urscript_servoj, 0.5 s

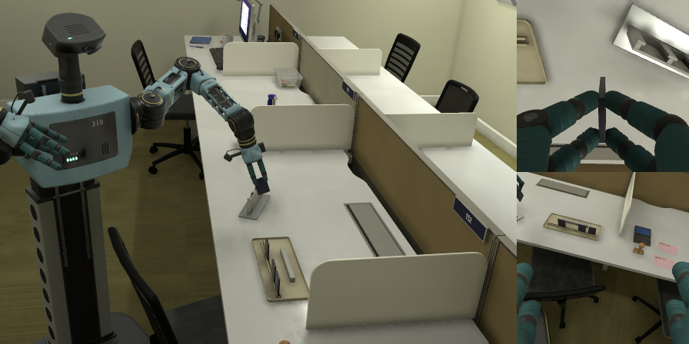R joints 60 61 -9 119 -67 89 -106, 401 -182 1258, 36 74 -57, 93 -33 16, 112, tips 19 -66 131, 19 66 131, -19 66 131, -19 -66 131. L joints 71 130 -88 131 73 -64 -22, 255 544 926, 17 27 -95, -86 51 -1, 1, tips 19 8 131, 19 -9 131, -19 -9 131, -19 8 131. Torso joints 687. Base. Camera 1592 -606 1790, -69 59 -43, 64 77 4
servoj([1.0521, 1.0568, -0.1501, 2.0761, -1.1659, 1.5590, -1.8477]) # right
rq_move(0) # right
set_thumb([0.019, -0.066, 0.131]) # right
set_index([0.019, 0.066, 0.131]) # right
set_middle([-0.019, 0.066, 0.131]) # right
set_ring([-0.019, -0.066, 0.131]) # right
servoj([1.2316, 2.2605, -1.5312, 2.2895, 1.2762, -1.1138, -0.3897]) # left
rq_move(253) # left
set_thumb([0.019, 0.008, 0.131]) # left
set_index([0.019, -0.009, 0.131]) # left
set_middle([-0.019, -0.009, 0.131]) # left
set_ring([-0.019, 0.008, 0.131]) # left
set_torso([0.687])
set_base([0.000, 0.000, 0.0000])

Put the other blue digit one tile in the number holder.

servoj([1.0512, 1.0573, -0.1497, 2.0771, -1.1668, 1.5582, -1.8476]) # right
servoj([1.2836, 2.3362, -1.6047, 2.0175, 1.5287, -1.2537, 0.1595]) # left
rq_move(255) # left
set_thumb([0.019, -0.001, 0.126]) # left
set_index([0.019, 0.004, 0.125]) # left
set_middle([-0.019, 0.004, 0.124]) # left
set_ring([-0.019, -0.004, 0.125]) # left
set_base([0.000, 0.000, -0.0002])
